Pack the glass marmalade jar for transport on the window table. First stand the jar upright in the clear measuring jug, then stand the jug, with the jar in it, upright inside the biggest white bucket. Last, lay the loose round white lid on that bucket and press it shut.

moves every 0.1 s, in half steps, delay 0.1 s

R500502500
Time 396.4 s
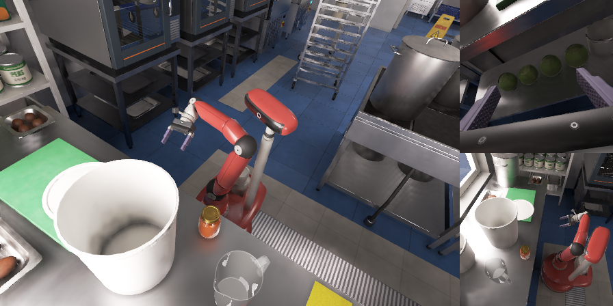C545 R463710466461547421418523553110e544685449

R500496500
R498484500e500482500
R498466500e500464500
R500454500e500456500
R500454500e500458500
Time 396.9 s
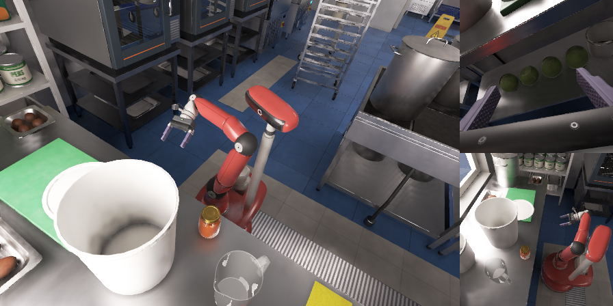C545 R463704466461547421418523553110e544681449

R498458500e500458500
R498464500e500458500
R500476500e500460500
hold
hold
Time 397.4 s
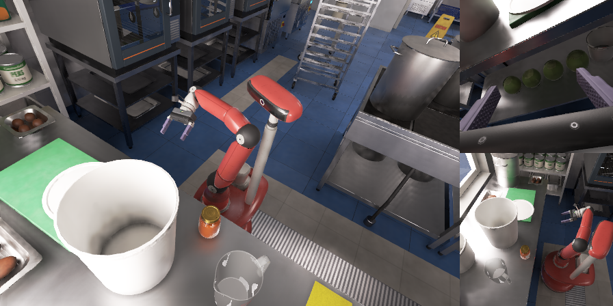C545 R463694466461547421418523553110e545670449

hold
R498500500
hold
R500500498502498502500
R502498490507496509500
R506496477511490518493
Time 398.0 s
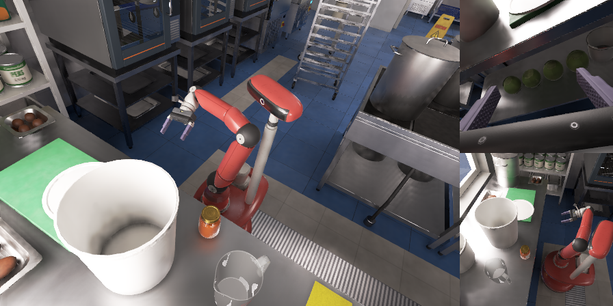C545 R463694466462547421418522553110e545669449

R513490460521482532500
R515486448529476543493
R518482438534472550500
R521482437534470552495e556528471
R521480437534468552500e550528470
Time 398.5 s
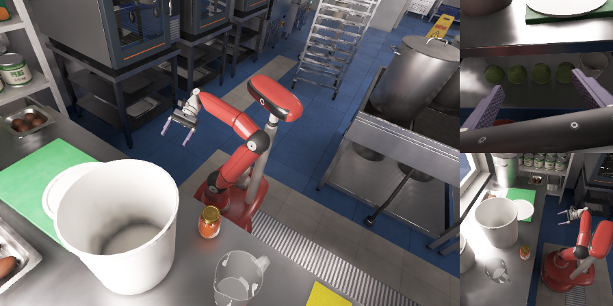C545 R467691455459552425409484538098e557674445

R520480439536468553494e547528475
R522480439536466551500e546528481
R523480437534466550495e544528491
R522480439535464548500e544528501
R524480439535464548494e539526498
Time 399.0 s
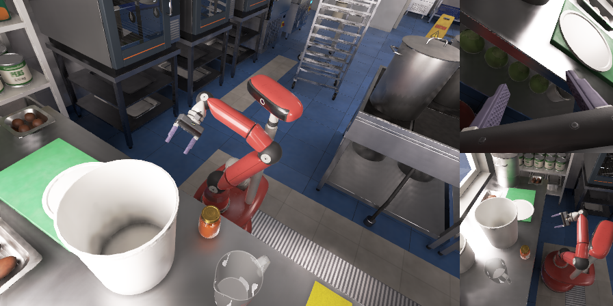C545 R473685437456556430424435496082e570682438

R524480439535464548500e534526493
R524480439535462548494e531524499
R526478439535462548500e525520496
R526478439535462546495e520518491
R526478439535462546500e515516492
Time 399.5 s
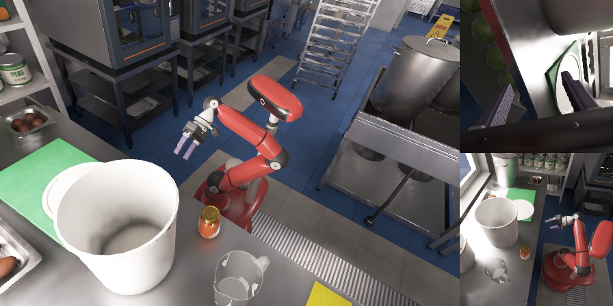C545 R480679420454558433469419450070e579689438

R526478439535460546494e515514496
R526478439535460544500e512510498
R528480440535460544494e509510493
R528480442535458544500e506508499
R526480441535458544495e505506497
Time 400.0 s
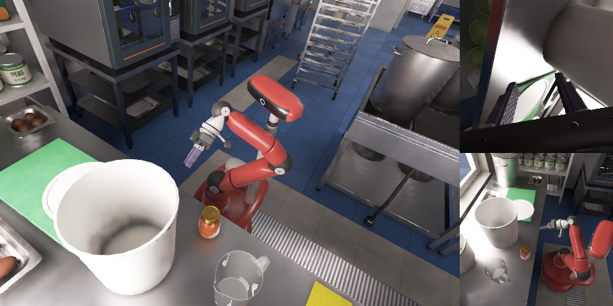C545 R488672403452561437525440424053e583692436

R526480441535458544500e502502500
R528480442535458544500e501502494
R528480444535458544500e498500500
R528480444535458544496e497494508
R528482444534458542500e494494499
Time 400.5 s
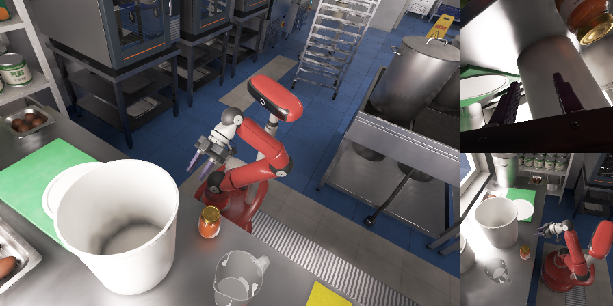C545 R496666387451562439571488431048e583693435

R526482443536458542500e492492497
R526482443536458542500e489488504
R527482446536456542500e487486508
R527484446536456542500e483486505
R525486445536456542500e481484503
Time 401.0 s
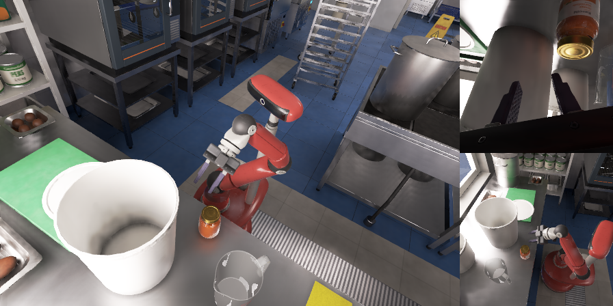C545 R503661372450563440587539469044e581690436

R525486445536456542500e480482501
R523486447536458542500e476482498
R523488449536456540500e475484494
R523490449536456540500
R523490449536456540500
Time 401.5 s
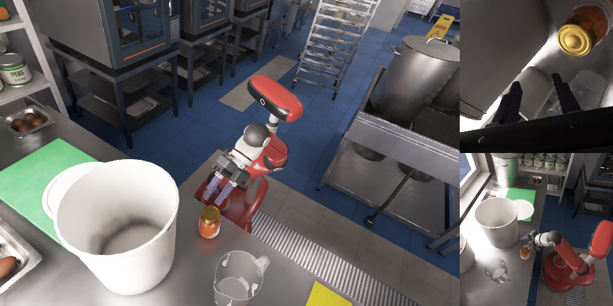C545 R510657357449564442566572522044e575686435

R524490451534456540500
R522492453534456540500
R522494453536456540500e470492471
R518496452536456540500e469496465
R518498454536456540500
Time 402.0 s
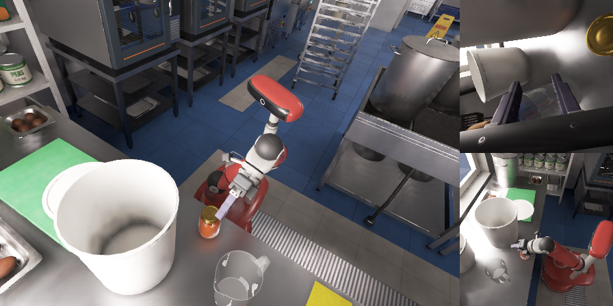C545 R517654343449564443518573566044e566682431

R517498458536456540500
R517500458536454540500
R515502458538454541500
R513502460536456540500
R510506463534458538500
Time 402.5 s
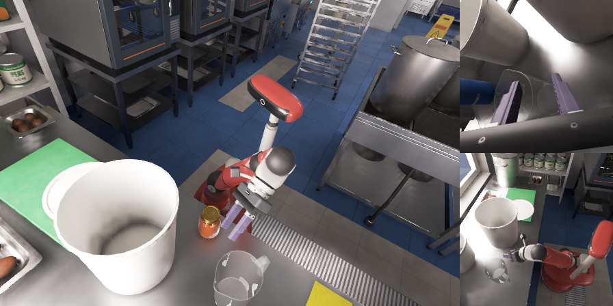C545 R522653330448564444462541583044e557681421

R509506469531462534500
R506504479522472524500
R502504488514484514500
hold
R502502500500498500500
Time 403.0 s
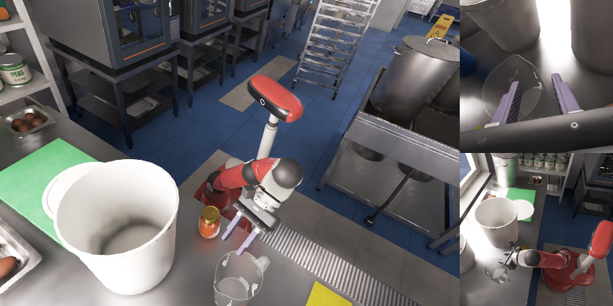C545 R524654323447564445432506573044e550683411

hold
hold
R497502504500500500500
hold
R495506503500496500500
R489516502500490500500
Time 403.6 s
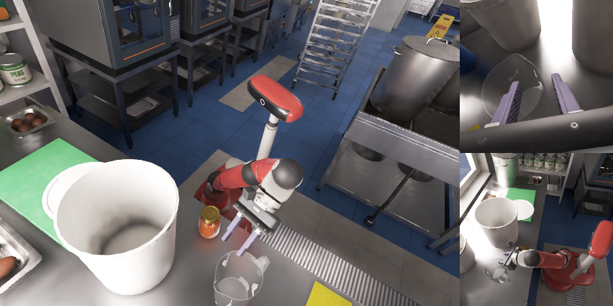C545 R524655322447564444431506572044e550683411

R483530495500492500500
R478544486500496500500
R479548478
R481540481
R484526487
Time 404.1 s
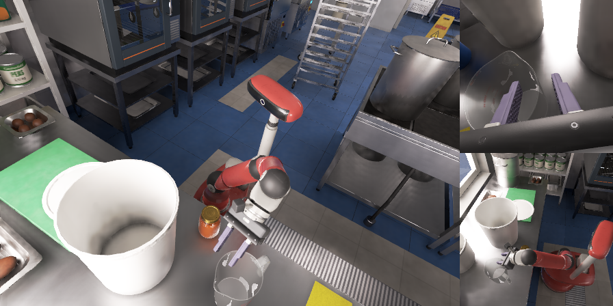C545 R520664319450565442427506569044e558683418

R491516492
R496508497
hold
R497500504498500500460
R497500504498500500460
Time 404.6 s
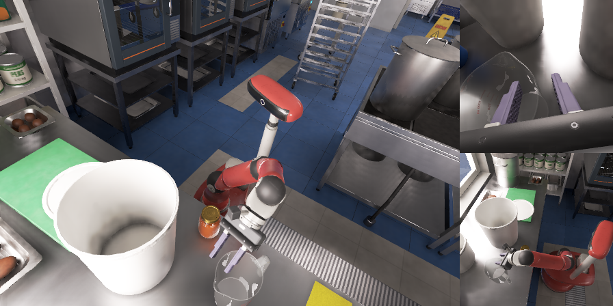C545 R518667317450564442428506569043e559684418

R499502504500500500465
R500502502
hold
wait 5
R497502504
R497504504
